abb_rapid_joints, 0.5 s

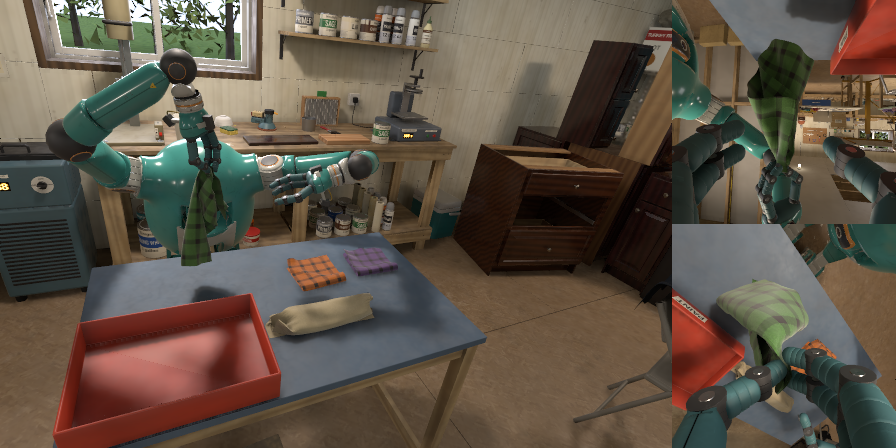R joints 151 49 -60 78 128 -112 -61, 419 -17 360, -8 22 -97, -77 60 20, 0, tips 0 -6 143, 12 6 145, -12 7 145. L joints 109 96 -57 103 -12 69 23, 448 155 287, -14 -93 -34, 99 -15 1, 67, tips 0 43 145, 12 -42 146, -12 -42 146. Torso joints 320. Base. Camera 1330 -113 689, -79 40 -46, 40 91 11
T_ROB_R: MoveAbsJ [150.9,48.9,-60.0,78.0,127.5,-111.8,-60.8], vmax, fine, tool0;
T_ROB_R: g_MoveTo 0.0;
T_ROB_R: Set_thumb [0.0,-6.2,142.7];
T_ROB_R: Set_index [11.5,6.4,144.9];
T_ROB_R: Set_middle [-11.5,7.3,145.1];
T_ROB_L: MoveAbsJ [108.9,96.4,-56.9,103.1,-12.1,69.5,23.1], vmax, fine, tool0;
T_ROB_L: g_MoveTo 67.2;
T_ROB_L: Set_thumb [0.0,42.7,145.3];
T_ROB_L: Set_index [11.5,-41.6,146.4];
T_ROB_L: Set_middle [-11.5,-41.6,146.5];
Set_torso [320.3];
Set_base [0.0,0.0,0.0];

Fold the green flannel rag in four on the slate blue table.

T_ROB_R: MoveAbsJ [145.1,51.7,-58.2,75.8,136.7,-108.5,-51.0], vmax, fine, tool0;
T_ROB_R: Set_thumb [0.0,9.7,133.8];
T_ROB_R: Set_index [11.5,-7.3,138.2];
T_ROB_R: Set_middle [-11.5,-6.4,138.9];
T_ROB_L: g_MoveTo 67.4;
T_ROB_L: Set_thumb [0.0,43.0,145.3];
T_ROB_L: Set_index [11.5,-42.0,146.4];
T_ROB_L: Set_middle [-11.5,-42.0,146.5];
Set_base [0.0,0.2,0.0];
